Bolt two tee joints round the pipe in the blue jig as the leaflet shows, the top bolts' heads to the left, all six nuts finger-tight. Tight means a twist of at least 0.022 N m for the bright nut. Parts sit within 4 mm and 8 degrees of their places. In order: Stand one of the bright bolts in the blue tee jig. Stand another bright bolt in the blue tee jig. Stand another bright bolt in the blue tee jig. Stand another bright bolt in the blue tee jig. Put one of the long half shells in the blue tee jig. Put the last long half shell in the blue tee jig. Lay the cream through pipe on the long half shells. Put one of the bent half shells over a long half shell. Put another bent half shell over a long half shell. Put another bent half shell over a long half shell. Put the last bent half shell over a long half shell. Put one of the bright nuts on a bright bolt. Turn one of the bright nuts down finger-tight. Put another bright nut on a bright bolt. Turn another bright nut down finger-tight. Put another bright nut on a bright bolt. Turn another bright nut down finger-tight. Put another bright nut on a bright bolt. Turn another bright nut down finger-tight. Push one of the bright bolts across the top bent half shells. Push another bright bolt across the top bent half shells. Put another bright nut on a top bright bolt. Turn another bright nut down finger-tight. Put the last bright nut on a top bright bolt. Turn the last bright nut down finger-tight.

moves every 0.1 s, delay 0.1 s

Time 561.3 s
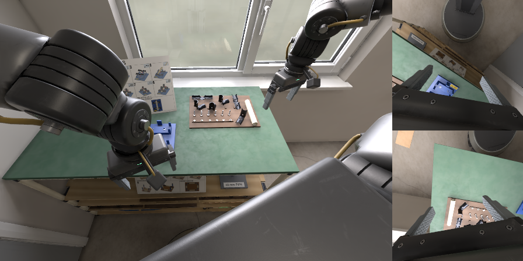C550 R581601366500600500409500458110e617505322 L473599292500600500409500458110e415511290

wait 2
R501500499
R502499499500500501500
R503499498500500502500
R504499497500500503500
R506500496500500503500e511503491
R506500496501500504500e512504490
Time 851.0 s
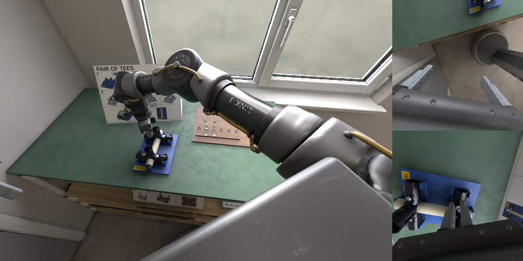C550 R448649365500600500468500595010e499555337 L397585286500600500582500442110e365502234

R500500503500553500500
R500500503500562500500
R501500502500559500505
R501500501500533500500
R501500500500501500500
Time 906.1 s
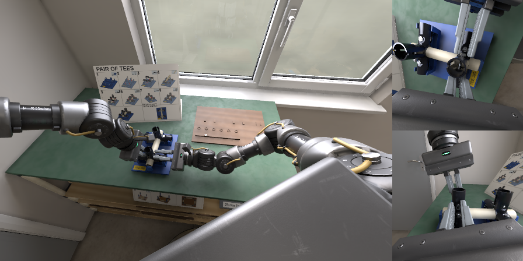C550 R458645336401500512512474596015e580612335 L447647338512596524488526404008e397544293

R500500502468500504500
R500500503448500506500
R500500503438500507500
R500500502442500507505
hold
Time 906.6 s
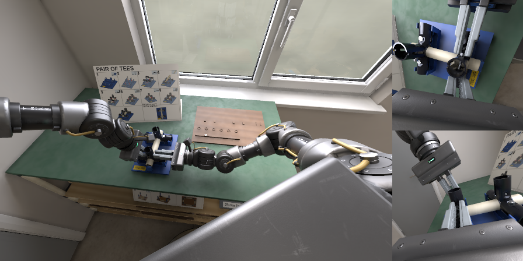C550 R458644337401500512512515598010e582614333 L447647339512596525488526404008e397544293

R500500500499500500500e498498502
R500499499532500496500e495494507
R500499498552500494500
R499500497562500493500
R499501497559500493495
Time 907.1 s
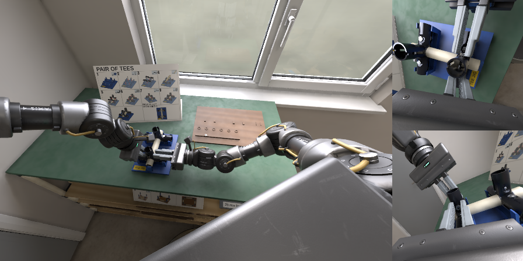C550 R458644337401500512512507599015e582613334 L447647338512596524488526404008e397544293

R500500498533500496500
R500499500500500500500
R500499501468500504500e502501498
R500500502449500506497
R500500503439500507500
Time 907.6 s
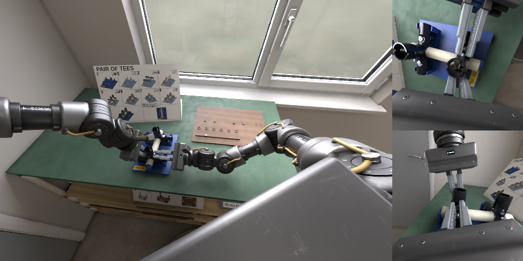C550 R458644336401500512512473596010e581612335 L447647338512596524488526404008e397544293

R501501503442500507505
R501501501467500504500
R500500500499500500500
R500499499531500496500
R500499498552500494500e494492509
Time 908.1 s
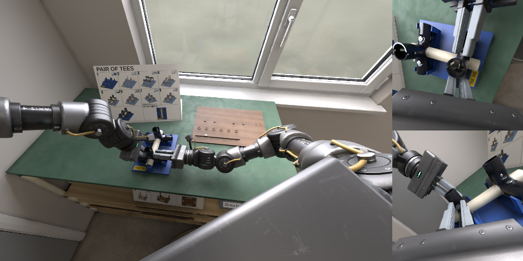C550 R458645337401500512510542590014e583615332 L447647338512596524488526404008e397544293

R499500497562500493500
R499500497559500494495
R500500498533500496500
R500500500501500500500
R500500501468500504497
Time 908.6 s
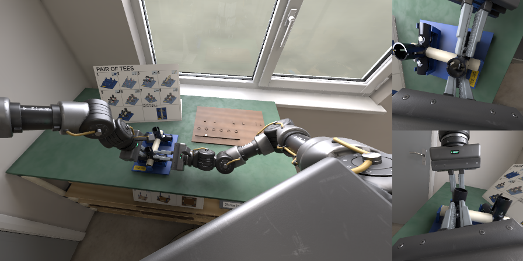C550 R458645336401500512511456589010e580612335 L447647338512596524488526404008e397544293

R500500502448500506500e505505495
R501500503439500507500
R501500503442500506506
R500500501467500503500
R500500500499500500500
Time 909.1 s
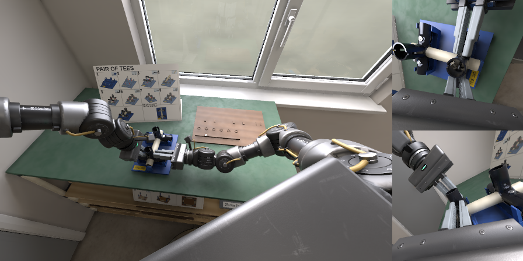C550 R458644337401500512511534593009e582614332 L447647338512596524488526404008e397544293

R500499499531501497500
R500499498552500494500e494493508
R499500496563500493500
R499501497559500493494
R500501498533500496500
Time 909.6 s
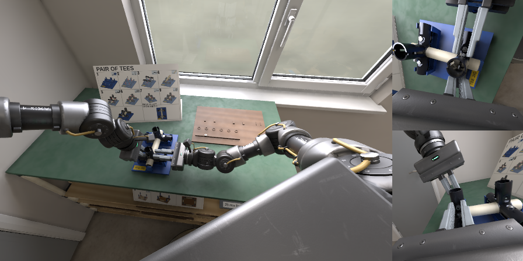C550 R458644337401500512512496599015e581613334 L447647338512596524488526404008e397544293

R500499500501500500500
R500500501468500504500e502502497
R501500502448500506500
R501500503438500507500
R500500503442500507505
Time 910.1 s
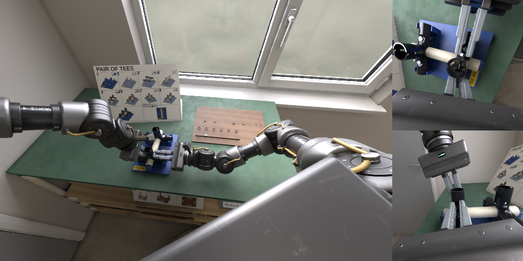C550 R458645337401500512512493599010e581613334 L447647338512596524488526404008e397544293

hold
R500500500499500500500
R500499498531500496500
R500499497552500494500e494492509
R500500497562500493500
